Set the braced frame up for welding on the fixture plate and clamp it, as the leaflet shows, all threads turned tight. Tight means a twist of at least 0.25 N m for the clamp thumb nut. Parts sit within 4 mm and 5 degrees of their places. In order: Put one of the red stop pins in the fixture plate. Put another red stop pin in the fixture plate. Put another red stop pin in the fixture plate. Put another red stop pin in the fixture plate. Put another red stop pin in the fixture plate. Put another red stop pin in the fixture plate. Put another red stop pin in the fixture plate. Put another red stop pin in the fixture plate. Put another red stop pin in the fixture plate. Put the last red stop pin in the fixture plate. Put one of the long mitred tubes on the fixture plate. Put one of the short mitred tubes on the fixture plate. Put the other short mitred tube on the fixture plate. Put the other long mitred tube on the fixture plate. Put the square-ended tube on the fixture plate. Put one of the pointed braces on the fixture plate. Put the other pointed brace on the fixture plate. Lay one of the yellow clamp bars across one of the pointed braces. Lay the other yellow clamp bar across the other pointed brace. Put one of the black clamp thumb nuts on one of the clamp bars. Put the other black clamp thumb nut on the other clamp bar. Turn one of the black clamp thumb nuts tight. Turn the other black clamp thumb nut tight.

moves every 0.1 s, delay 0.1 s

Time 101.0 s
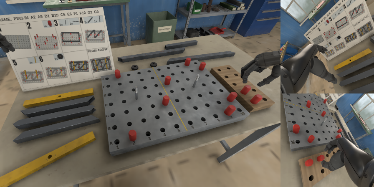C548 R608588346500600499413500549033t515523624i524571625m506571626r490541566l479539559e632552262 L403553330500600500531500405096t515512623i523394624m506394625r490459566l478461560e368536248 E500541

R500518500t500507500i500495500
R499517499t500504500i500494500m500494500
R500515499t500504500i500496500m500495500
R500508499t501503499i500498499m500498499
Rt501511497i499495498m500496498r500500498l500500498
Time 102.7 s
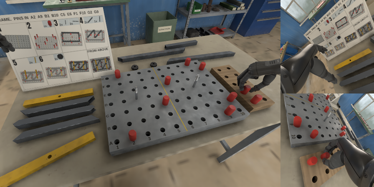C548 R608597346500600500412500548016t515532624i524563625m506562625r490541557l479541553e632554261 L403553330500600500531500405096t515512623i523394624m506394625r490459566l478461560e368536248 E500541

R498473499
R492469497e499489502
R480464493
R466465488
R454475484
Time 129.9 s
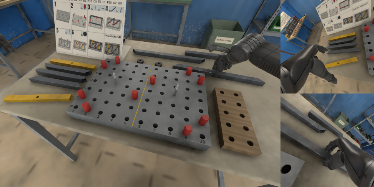C548 R594606381500600500530500595023t515529623i523566625m506567624r490540565l479539559e617554284 L403553330500600500531500405096t515512623i523394624m506394625r490459566l478461559e368536247 E500541

Rt500503500i500499500m500499500r500500501l500500501
Rt502519494i499493497m500493496r500501498l500501498
Rt503531488i498487494m499487493r500500497l501500497
Rt504532486i498485494m499485493r500500497l501500497
Rt504532486i498483494m499484493r500500497l501500497
Rr500500497
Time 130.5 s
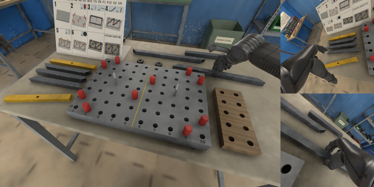C548 R594606381500600500530500595019t515531623i523565624m506565624r490540563l479539557e617554284 L403553330500600500531500405096t515512623i523394624m506394625r490459566l478461559e368536247 E500541

Rr500500497l500500498
Rr500500497l500500498
hold
R500497500r500501497l500501498
R500489500
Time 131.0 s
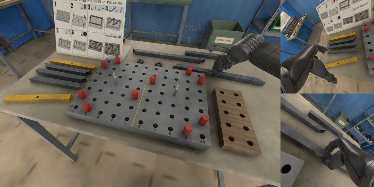C548 R594606381500600500530500595019t515531623i523565624m506565624r490540559l479539554e617554284 L403553330500600500531500405096t515512623i523394624m506394625r490459566l478461559e368536247 E500541

R499477499
R495461496r499501499l500501499
R489451491e501481498
R479449485e500477498
R469454479t503531486r500501499l500501499
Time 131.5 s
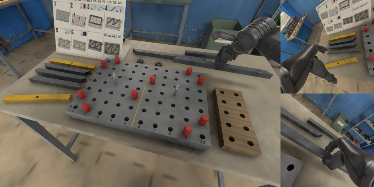C548 R591591379500600501530499595019t515531623i523565625m506565624r490542557l478541552e617549283 L403552329500600500531500405096t515512623i523394624m506394625r490459566l478461559e368536247 E500541

R460463474500499500500
R456473471
R453479469
R451483468499499500500
R451488468e491490508
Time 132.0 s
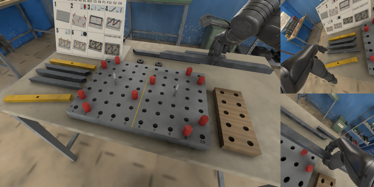C548 R570577366500600501529499596019t515531623i523565625m506565624r490542556l478542551e617542283 L403553330500600500531500405096t515512623i523394624m506394625r490459566l478461559e368536247 E500541

R450492468e487488511
R450495467500499500500e484489513
R450496467e482492515
R449498466e478493518
R451498467499499501500e474492519
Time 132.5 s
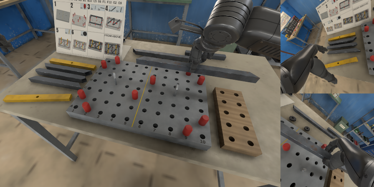C548 R545575349501600501528499596019t515531623i523565625m506565624r490542556l478542551e610537289 L403553330500600500531500405096t515512623i523394624m506394625r490459566l478461559e368536247 E500541

R451498467e471490519
R451497468e465489520
R452497467500499500500e462487519
R452498467e459479515 Le500502501
R454500469499499500500e457477512
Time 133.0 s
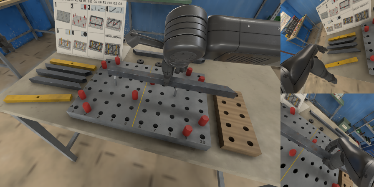C548 R520575333500600501526499596019t515531623i523565625m506565624r490542556l478542551e595533299 L403553330500600500531500405096t515512623i523394624m506394625r490459566l478461559e368535247 E500541

R455502470e455474508
R459508472500499500500e457483508
R465513475500499500500e460493508
R476517482e470504508
R487521489e482509507
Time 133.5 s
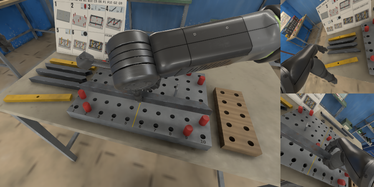C548 R499580319501600501525499597019t515531623i523565625m506565624r490542556l478542551e573523303 L403553330500600500531500405096t515512623i523394624m506394625r490459566l478461559e369536248 E500541

R495513495e490507504
Re496501501
hold
hold
hold
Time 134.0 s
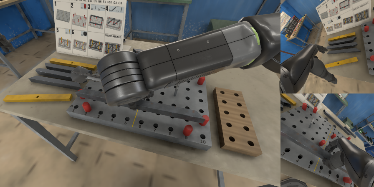C548 R497585317500600500525500597019t515531623i523565625m506565624r490542556l478542551e568526305 L404553330500600500531500405096t515512623i523394624m506394625r490459566l478461559e369536248 E500541

hold
hold
R502497500t503532486i498484495m499485494r500501500
hold
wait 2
R502500497499500501500
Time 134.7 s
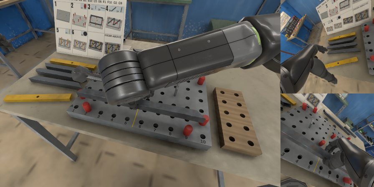C548 R497585317500600500525500597019t515531623i523565625m505565625r490543556l478542551e568526305 L403553330500600500531500405096t515512623i523394624m506394625r490459566l478461559e368536248 E500541

R502502496498499502500
R502504496
R501504498500500501500
R501505497
R500506496
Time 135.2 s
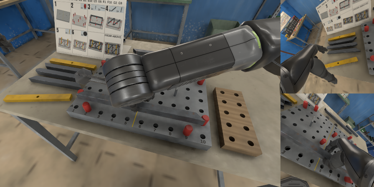C548 R497587316498600498524502597019t514531623i523565625m505565625r490543556l478542551e569528305 L403553330500600500531500405096t515512623i523394624m506394625r490459566l478461559e368536248 E500541

R500509496
R500511497
R501511498
R501510498
R501507499
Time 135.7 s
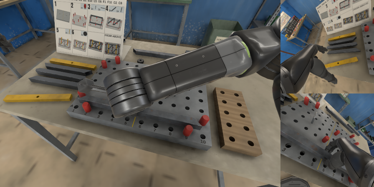C548 R497593315498600498525502597019t515531623i523565625m505565625r490543556l478542551e568531307 L403553330500600500531500405096t515512623i523394624m506394625r490459566l478461559e369536247 E500541

R501503499
R501500499
hold
hold
R501500499t502524491i499487496m500488495 L501505506501503500500t500497501i500506501m500503500
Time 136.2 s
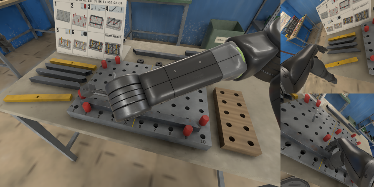C548 R497596315498600499524502597019t515531623i523565625m505565625r490543556l478542551e568533307 L403553330500600500531500405096t515512623i523394624m506394625r490459566l478461559e368536248 E500541

Rt501508498i500496499m500496499 L501511514501507500500t500492501i500511501m500508500
Rt500499500i500501500m500501500 L500520524502511501500t500488501i501514501m500512500
Rt500499500i500502500 L501525531503515501500t500488500i501512500m500512500
Rt500499500i500502500m500502500 L501530535504517501500t500489500i500511500m500512500
Rt500499500i500502500m500502500 L500531535504517500500t500488500i500511500m500512500
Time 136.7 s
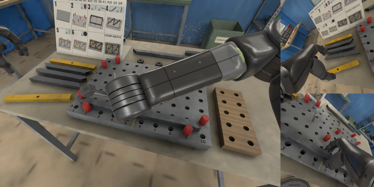C548 R497596316498600499525502597023t514529624i523567625m506567625r490543556l478542551e568533307 L403562341499600502513502401074t515499624i524411626m506407625r490459566l478461559e369538250 E500541

Rt500494500i500505500m500505500r500499501l500499501 L500532535504517500500t500486500i500512500m500512500
R501497499t500493500i500504500r500500503l500500503 L500532533504516500500t500488500i500511500m500512500
R501489499t500495500i500502500m501502500r500499504l500499503 L500533529504514500500t500490500i500505500m500510500e505505512
R501479499r500497504l501498506e503485496 L500535523504511499500t500497500i500503500m500505500
R502468499r500498506l501498503 L500536516503508499500t500498500m500503500
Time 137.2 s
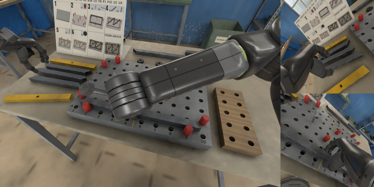C548 R497594315498600498524502597034t514522624i523571625m506572625r490542559l478541554e568532307 L403579358501600507486508401041t515482624i524426626m506425625r490459566l478461559e371541257 E500541

R504460499l500500503 L500535510502505500500i500503500
R508452499l500500502e510469486 L501531505501503500500t500491499i499506499m500505499r500500498l501499499
R512448500r500500502e515461480 L501524502t500499500i500501500m500501500r501500500l501500500
R519445502e522465478 L501513499t500499500i500498500
R526449503t501497500i500503500m500503500l501500501 Lt500503500r500500501l500500501
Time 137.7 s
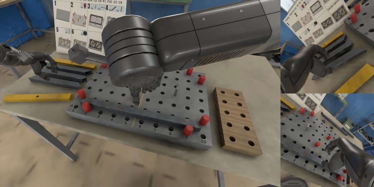C548 R501571315498600499524502597034t514522624i523571625m507571625r490540565l478540558e573517301 L403595362502600509479509403033t515477624i523430625m506429625r490460565l479461559e371545260 E500541

R536454504e534480476 Lt500501500
R542462505e539482472
R548468506500501500500l500499501e542490472 L501499500
R552476507
R555484508501501499500t500500501
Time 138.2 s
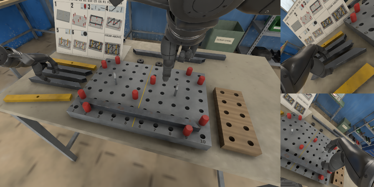C548 R520552319498600498525502597040t515519624i523574625m507574625r490540566l479539560e592509288 L402596362502600509480510403037t515479624i524427625m506428625r490459566l479461560e371545260 E500541

R556489508 L501498499
R557494507
R558497507e539520472
R558499508500501500500e536521471
R557499508e532522471
